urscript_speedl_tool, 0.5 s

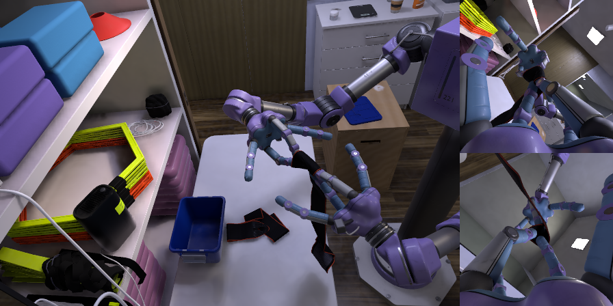R 85 609 579, 54 14 -83, 19 -98 -4, 5, tips 0 -12 178, 144 0 159, 0 13 178, -144 0 160. L 131 607 515, -54 -18 83, -4 -97 -23, 0, tips 0 9 183, 115 0 177, 0 -8 183, -116 0 177. Camera 1140, -10 69 71, 99 15 0

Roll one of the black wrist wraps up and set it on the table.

speedl(in_tool([0.000, 0.000, 0.000, 0.00, 0.00, 0.00]), a=5) # right
rq_move(248) # right
set_thumb([0.000, 0.000, 0.000]) # right
set_index([0.000, 0.000, 0.000]) # right
set_middle([0.000, 0.000, 0.000]) # right
set_ring([0.000, 0.000, 0.000]) # right
speedl(in_tool([0.000, 0.000, 0.000, 0.00, 0.00, 0.00]), a=5) # left
rq_move(255) # left
set_thumb([0.000, 0.000, 0.000]) # left
set_index([0.000, 0.000, 0.000]) # left
set_middle([0.000, 0.000, 0.000]) # left
set_ring([0.000, 0.000, 0.000]) # left
